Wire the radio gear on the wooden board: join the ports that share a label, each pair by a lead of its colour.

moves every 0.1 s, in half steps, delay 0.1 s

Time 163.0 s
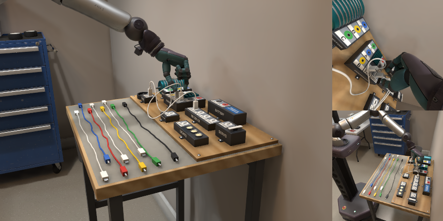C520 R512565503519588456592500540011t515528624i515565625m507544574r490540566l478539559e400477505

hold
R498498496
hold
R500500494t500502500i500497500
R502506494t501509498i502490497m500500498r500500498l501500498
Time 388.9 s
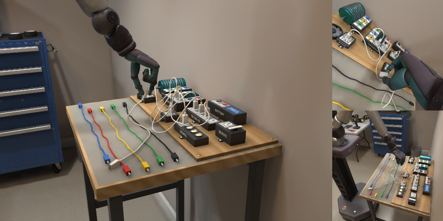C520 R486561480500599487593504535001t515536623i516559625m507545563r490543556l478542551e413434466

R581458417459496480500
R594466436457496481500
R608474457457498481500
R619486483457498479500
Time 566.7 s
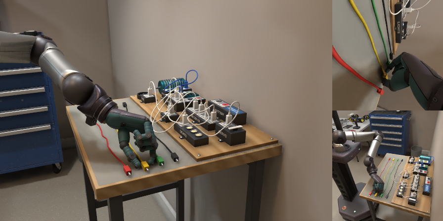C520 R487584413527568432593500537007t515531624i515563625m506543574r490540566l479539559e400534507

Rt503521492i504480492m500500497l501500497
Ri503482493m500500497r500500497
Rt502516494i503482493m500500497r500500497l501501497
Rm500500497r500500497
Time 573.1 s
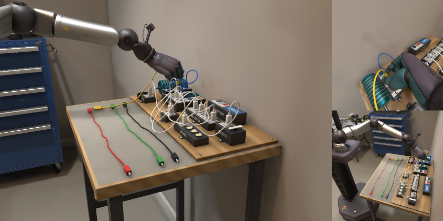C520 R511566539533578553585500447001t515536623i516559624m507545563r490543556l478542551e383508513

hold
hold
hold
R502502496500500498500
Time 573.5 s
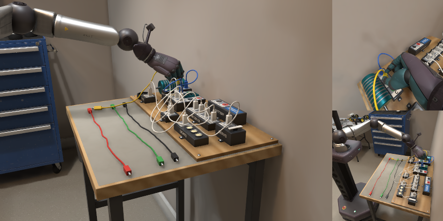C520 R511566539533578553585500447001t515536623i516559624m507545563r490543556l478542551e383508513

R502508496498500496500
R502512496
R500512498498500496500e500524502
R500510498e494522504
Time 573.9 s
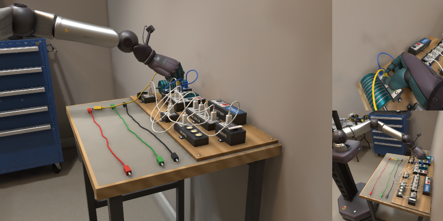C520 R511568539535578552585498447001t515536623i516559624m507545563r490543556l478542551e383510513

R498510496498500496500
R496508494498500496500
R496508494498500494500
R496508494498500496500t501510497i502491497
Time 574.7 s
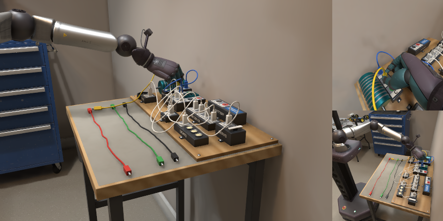C520 R511569539538577551584494447000t516537623i516558624m507545563r490543556l478542551e381513513

Rt501519493
hold
Ri503481492
hold
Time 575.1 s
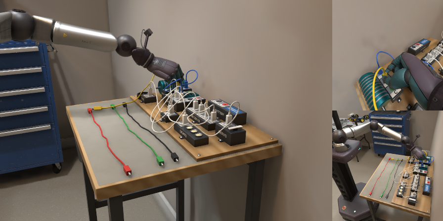C520 R511569539538577551584494447000t516538623i516559625m507545563r490543556l478542551e381514513

hold
hold
hold
hold
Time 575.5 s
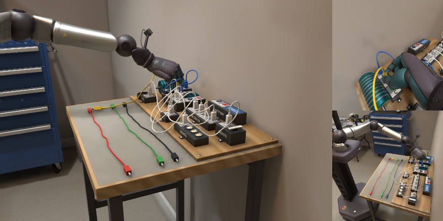C520 R511569539538577551584494447000t516538623i516559624m507545563r490543556l478542551e381514513

hold
R494508498498502494500t502523490i505477490
R490512501495502488500t502524489i505476489
R490516501493494484500
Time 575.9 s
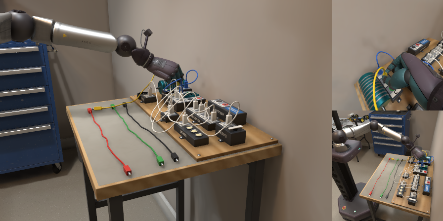C520 R511569539539577550584493446000t517538623i516558624m507545563r490543556l478542551e381514513

R494518500493490486500
R496520500494498492500
R496520500496512496500
R496522500498510500500
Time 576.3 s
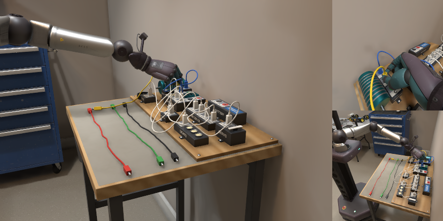C520 R510570539545575548584484448000t517538623i516559624m507545563r490543556l478542551e378520513

R496522498498502500500
hold
hold
hold
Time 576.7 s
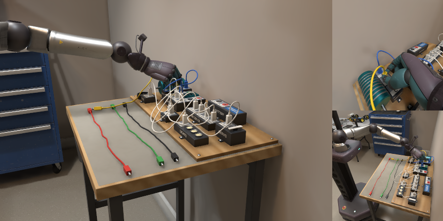C520 R510571539546575547583483447000t519539622i516559625m507545563r490543556l478542551e377522513

hold
hold
R504520498500492506500
R504520498500490506500e530444502
R504520498498500506500e510494499
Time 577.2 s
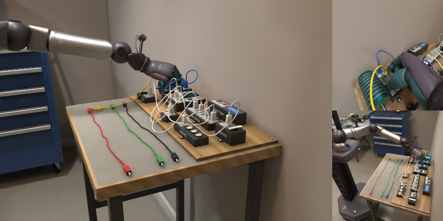C520 R510571539546575548583483448000t519539622i516559625m507545563r490543556l478542551e377521513

R498522500496514502500e490558497
R496522500496512500500e484564497
R496520500498502500500e494528498
R500520498498496502500e506500500
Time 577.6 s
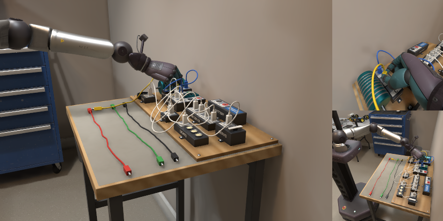C520 R510571539546576546582483446000t521540622i516560625m507545563r490543556l478542551e377521513

hold
hold
hold
hold
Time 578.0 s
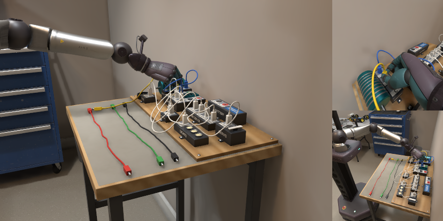C520 R510571539546575547583482447000t521540622i516560625m507545563r490543556l478542551e378520513

hold
hold
R500508496509500515500
R500500494518500527500t498516494i504480492
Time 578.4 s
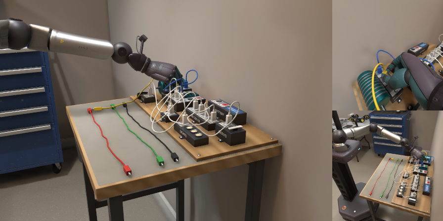C520 R510571539546575547583482447000t521541622i516560625m507545563r490543556l478542551e378520513

R500498494518500527500t499505498i501493498
Rt500499500i499501500
Rt500499500i498502500
Ri500501500
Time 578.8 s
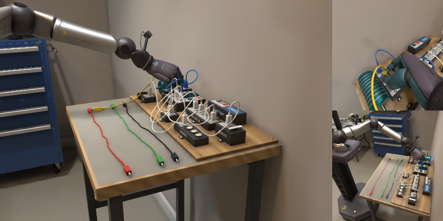C520 R510571538537576553584496446000t521539622i516561625m507545563r490543556l478542551e383508513

hold
R500496498498498502500t500500499
R504486500491498509500
R508474502479500517500i500499499
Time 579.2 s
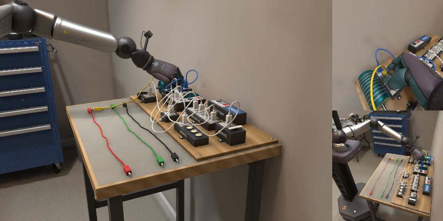C520 R510571539536577553585498447001t521538622i516563625m507545563r490543556l478542551e383507513

R510464501471500522500
R510462499467502524500
R508470498475502518500t494492503i499502501m499499511r500497510l501497508
Rt494499501i500497499r500497509
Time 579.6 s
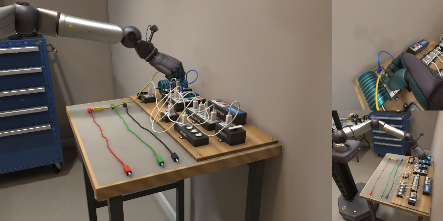C520 R511567539527586543585499447001t521538622i516562624m507545563r490543556l478542551e387508512

Rt495494502i500502501m500500509r500498508l500498507
Ri500500501m500500502r500500502l500500502
Rm500500501r500500501l500500501
hold
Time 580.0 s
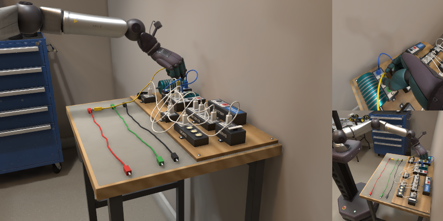C520 R512565539523590537584500447008t515531624i515564626m506543573r490540566l478539559e389508512

R498500498
R498504500
R498506500502500500500
R500506500
hold
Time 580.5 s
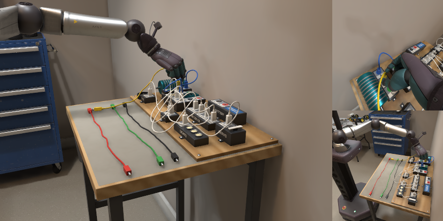C520 R511566539523590537585500447008t515530624i515563626m506543574r490540566l478539559e389508512

R500500498
hold
Rt500506500i500493500
hold
Ri501492499
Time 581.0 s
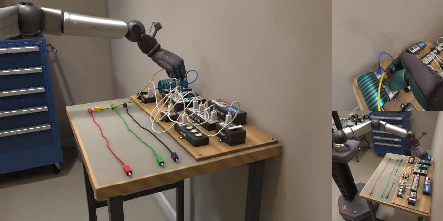C520 R512567539523590537585500447004t515533624i515560626m506543574r490540566l478539559e389508512

Rt500505500i501492499
Rt500504500
Rt500501499i500497499
Rt501513495i502486495m500500499r500500499l501501499
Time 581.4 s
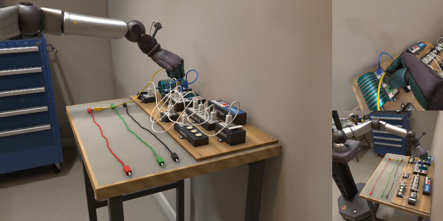C520 R512566539524590537585500447000t515537625i516554626m506543574r490540566l478539559e389508512

Rt502524491i504477490m500500497r500500497l501501498
Rt503530487i506471485l501500497
Rm500500497r500500497l501500497
R498500498m500500497r500500497
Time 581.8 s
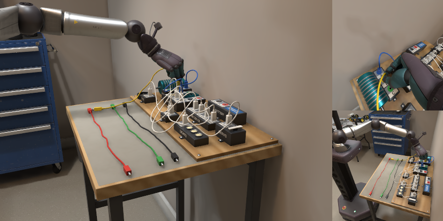C520 R512567539523590537585500447000t515538624i517552626m506543571r490540563l479539557e389508512

R496504496498500498500m500500497r500500497l500500498
R494506496498500496500m500500497r500500497l500500498
Rm500500497l500500498
Rm500500497r500501497l500501498
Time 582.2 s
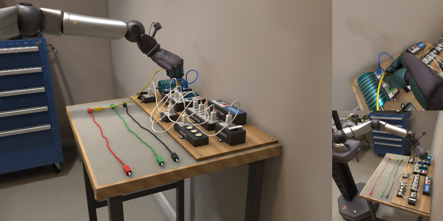C520 R511567539524590537585499447000t515539624i517552626m506544568r490540560l479539554e389509512

hold
Rm500501497l500501498
hold
Rr500501499l500501499
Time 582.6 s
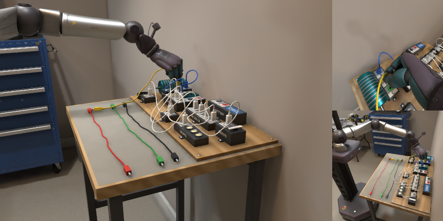C520 R511567539525590537585498447000t515539624i517552626m506544564r490541557l478541552e388509512

R498510496498500500500
R498514496498498498500
R496518496498492496500r499502499
R496522496496488494500
R494524496496494496500
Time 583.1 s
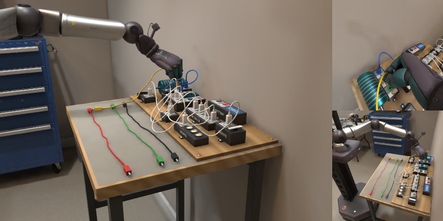C520 R511567539526589536585496448000t515538624i517552626m506545563r490542556l478541551e387510512

R494526498496506498500
hold
hold
hold
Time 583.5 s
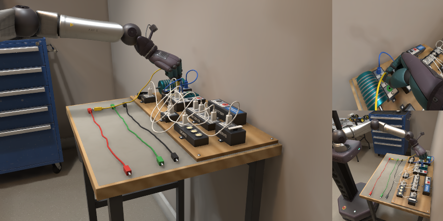C520 R511567539529589535585493448000t515539624i517552626m506545563r490543556l478541551e386511512

hold
hold
R502528496498494502500e504512500
R504528496498490502500
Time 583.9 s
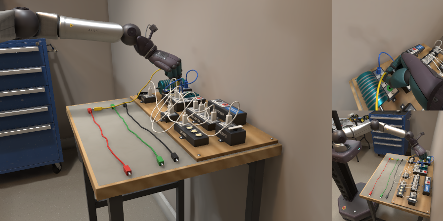C520 R511567539530589535585492447000t515539624i517552626m506545563r490543556l478541551e386512513

R502530496498502502500
R500526498498518500500
R496526498498516500500
R496526498496502500500
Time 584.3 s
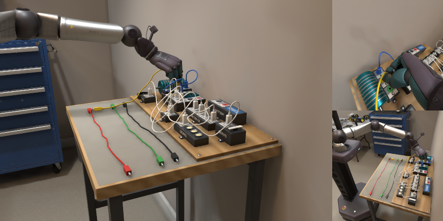C520 R511568539530589535585492447000t515539624i517552626m506545563r490543556l478541551e386514513

R498526496
R498526496498494502500
hold
hold
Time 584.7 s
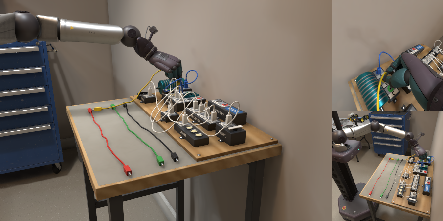C520 R511568539531589534584490447000t516539624i517552626m506545563r490543556l478541551e386515513

hold
hold
R498518496
R498510496500500500500
R498504498t502520492i504480491m500500502r500499502l500499501
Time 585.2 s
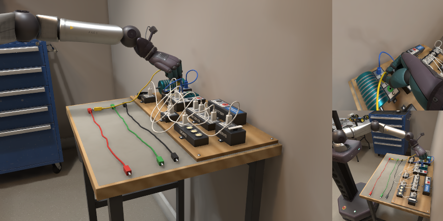C520 R511568539531589534585491447000t516539624i517552626m506545563r490543556l478541551e385514513

R498500498t500505497i500497497m500499507r500499504l501498506
R498498498500500500500t500494500i499508500m500499509r501497507l501498505
R498492496t500492501i499509500m500500505r500498507
R491478485t500491501i499509500m500500502r500499505l500500502
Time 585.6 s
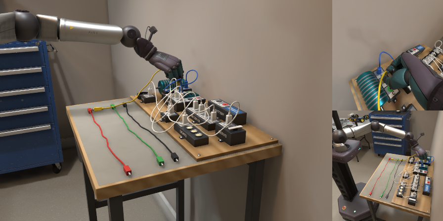C520 R511568539531589534585490448000t515537624i516557625m506544571r490540562l479539556e385514513

R484460473t500495501i500505500m500500502r500500502e476470501
R474440462502494500500t500499500i500501500r500500502l500500502e466442500
R467428456502486500500t500501500m500500502
R461430454502474500500l501500502
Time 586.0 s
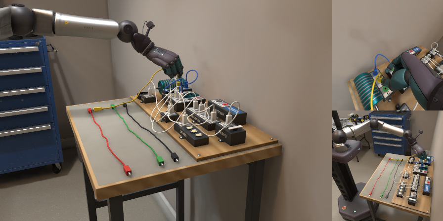C520 R509561535531588535585490449008t515530625i516563625m506544573r490540566l478539558e382509513

R455444459502464500500m500500501
R454464465504458502500e509324445
R452476469502456502500e526332432
R452486471502456502500e528366434
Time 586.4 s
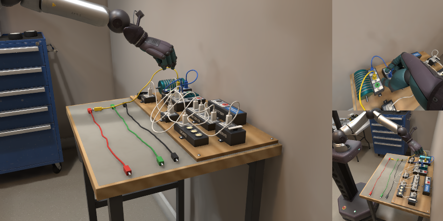C520 R500553529521588543595492469007t515531625i516563625m506544574r490540566l479539559e380479506

R452490473500454500500t500499500e523406447
R452494475502452500500e512446467
R454494477502452500500
R456494477502450500500
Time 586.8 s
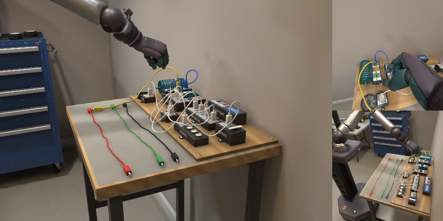C520 R492552526509587548600493494008t515530625i516563625m506544574r490540566l479539559e383467499

R458494476504450500500
R458496476504450502500
R459498478504450502500
R459498478502450502500
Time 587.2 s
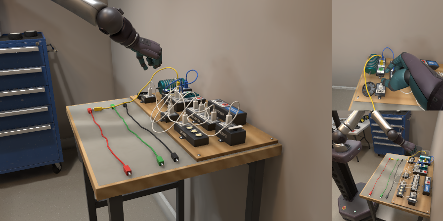C520 R486551523497587550598494518008t515530625i516563625m506544574r490540566l479539559e385466498

R459500478502450502500
R459502478502450504500e539500490
R461504480502450504500
R461504480502452504500
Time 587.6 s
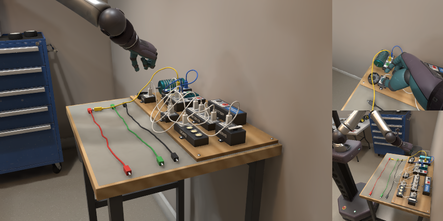C520 R479551520482586548590494544008t515530625i516563625m506544574r490540566l479539559e390464495

R461504482502452504500
R461506480502452504500
R461510482500450504500e542514493
R461512482500450504500e540518498
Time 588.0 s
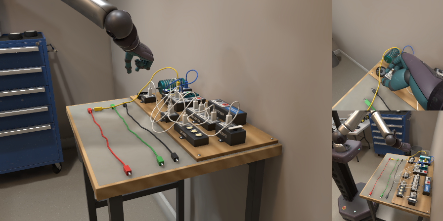C520 R472552517468585542575495566008t515530625i516563625m506544574r490540566l479539559e397465494

R461514482500450504500e538522500
R459516482500452504500e538522500
R461520482500452504500e536524500
R461524486500452504500e534528502
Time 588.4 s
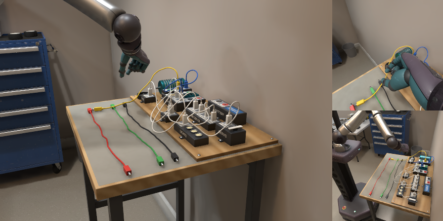C520 R465555514456584531554497584008t515530625i516563625m506544574r490540566l479539559e403468493

R461528486500452504500e532532504
R463532486500450504500e530536506
R463536486498450504500e529540508
R463542488498450504500e527544510
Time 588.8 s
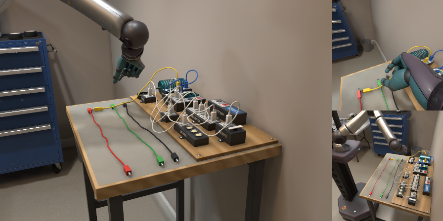C520 R459560512448584518529498596008t515530625i516563625m506544574r490540566l479539559e408472494

R463546490498452504500e523546513
R463552490498452504500e519550515
R463558492498454504500e517554517
R468558494498462502500e513550515
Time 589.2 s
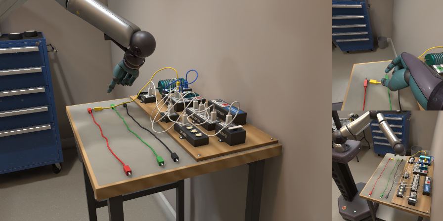C520 R453568510444583502502499600008t515530625i516563625m506544574r490540566l479539559e412479496

R474554496e507540514
R482538495
hold
R496508496
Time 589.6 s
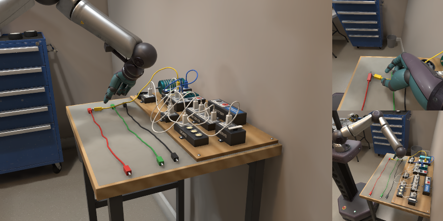C520 R449576509443582493488500599008t515530625i516563625m506544574r490540566l479539559e413486498

hold
hold
hold
R486512499500498500500
R472526500
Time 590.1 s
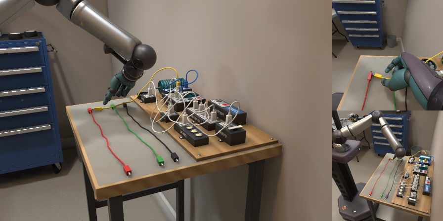C520 R449577509443582494488500599008t515530625i516563625m506544574r490540566l479539559e413487498

R466534498
R472532496
R482526495
R490520497
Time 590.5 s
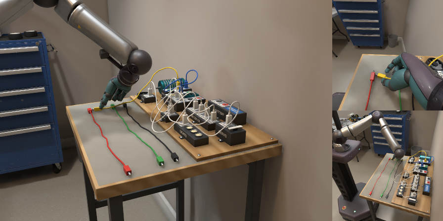C520 R444582509443582493487500599008t515530625i516563625m506544574r490540566l479539559e412488500

Re500514504
hold
hold
R498502498t499505500i500495500
